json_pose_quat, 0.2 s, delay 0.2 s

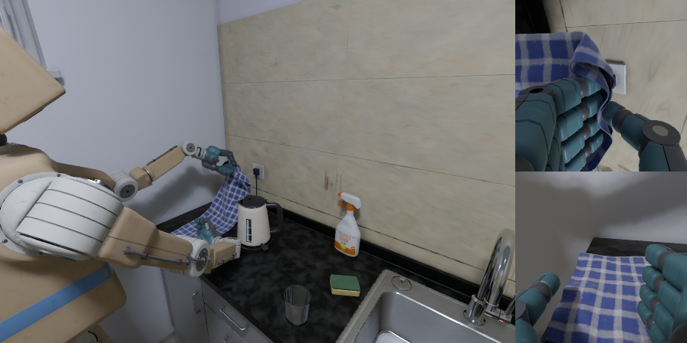R 543 184 856, 1 99 -17, 100 -1 1, 108, tips 0 -69 181, 43 65 184, 14 65 184, -14 65 184, -43 65 184. L 882 203 1100, 82 -29 -50, 47 -16 87, 0, tips 0 13 181, 43 -9 184, 14 -9 184, -14 -9 184, -43 -9 184. Camera -59 -652 1515, 76 55 -34, 58 -81 -3
{"right": {"position": [0.543, 0.184, 0.856], "rotation": [0.452, -0.540, -0.541, -0.460], "gripper": 0.108, "thumb": [0.000, -0.069, 0.181], "index": [0.043, 0.065, 0.184], "middle": [0.014, 0.065, 0.184], "ring": [-0.014, 0.065, 0.184], "little": [-0.043, 0.065, 0.184]}, "left": {"position": [0.882, 0.203, 1.100], "rotation": [0.408, 0.706, 0.502, 0.288], "gripper": 0.000, "thumb": [0.000, 0.013, 0.181], "index": [0.043, -0.009, 0.184], "middle": [0.014, -0.009, 0.184], "ring": [-0.014, -0.009, 0.184], "little": [-0.043, -0.009, 0.184]}}

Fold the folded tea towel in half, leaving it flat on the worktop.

{"right": {"position": [0.545, 0.182, 0.852], "rotation": [0.453, -0.547, -0.536, -0.457], "gripper": 0.110, "thumb": [0.000, -0.069, 0.180], "index": [0.043, 0.067, 0.184], "middle": [0.014, 0.067, 0.184], "ring": [-0.014, 0.067, 0.184], "little": [-0.043, 0.066, 0.183]}, "left": {"position": [0.883, 0.203, 1.101], "rotation": [0.407, 0.706, 0.503, 0.289], "thumb": [0.000, -0.015, 0.165], "index": [0.043, 0.004, 0.178], "middle": [0.014, 0.004, 0.178], "ring": [-0.014, 0.004, 0.178], "little": [-0.043, 0.004, 0.178]}}
